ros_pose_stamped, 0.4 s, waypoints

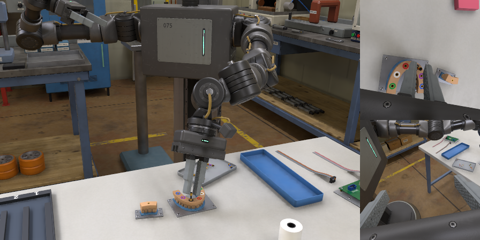R 379 -227 340, -8 90 -42, 99 13 10, 110. L 810 212 53, 50 -3 -87, 52 -79 32, 13. Camera 1464 377 480, -89 -26 -37, -28 96 0
right_pose: {position: {x: 0.3785, y: -0.2266, z: 0.3396}, orientation: {x: -0.534, y: -0.652, z: -0.387, w: 0.375}}
right_gripper: {position: 0.1100}
left_pose: {position: {x: 0.8104, y: 0.2124, z: 0.0526}, orientation: {x: 0.915, y: 0.309, z: 0.238, w: 0.097}}
left_gripper: {position: 0.0125}

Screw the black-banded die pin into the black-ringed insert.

right_pose: {position: {x: 0.3787, y: -0.2265, z: 0.3396}, orientation: {x: -0.534, y: -0.652, z: -0.387, w: 0.376}}
left_pose: {position: {x: 0.8100, y: 0.2122, z: 0.0522}, orientation: {x: 0.800, y: 0.542, z: 0.205, w: 0.156}}
left_gripper: {position: 0.0095}
